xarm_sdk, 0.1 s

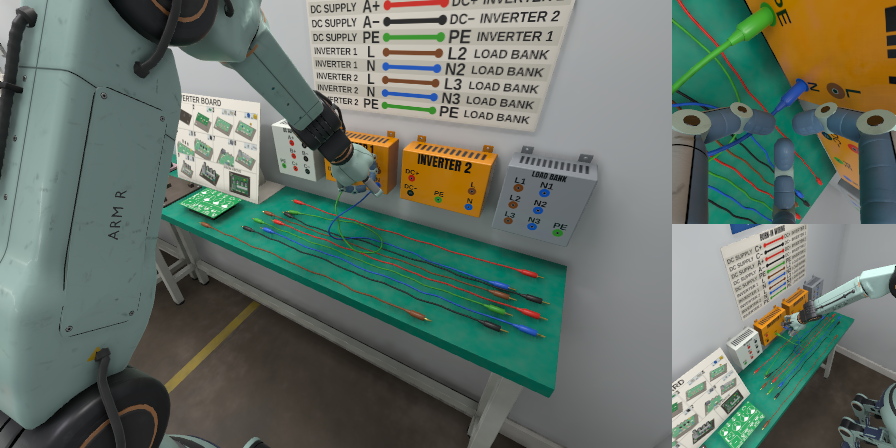R 595 42 141, 60 -13 -79, 37 -83 42, 17, tips 0 -17 133, 14 8 133, -14 8 132. Camera -2 -275 519, 66 47 -58, 55 -84 -6
arm.set_servo_cartesian([594.7, 42.2, 141.4, 152.1, -26.8, 37.3])
arm.set_gripper_position(102)
arm.move_thumb(0.0, -16.6, 132.7)
arm.move_index(14.1, 8.2, 132.7)
arm.move_middle(-14.4, 8.4, 132.2)

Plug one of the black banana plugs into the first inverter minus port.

arm.set_servo_cartesian([579.7, 24.2, 149.4, 146.9, -18.6, 47.9])
arm.set_gripper_position(95)
arm.move_thumb(0.0, -15.6, 132.7)
arm.move_index(14.4, 8.5, 132.8)
arm.move_middle(-14.6, 8.5, 132.1)
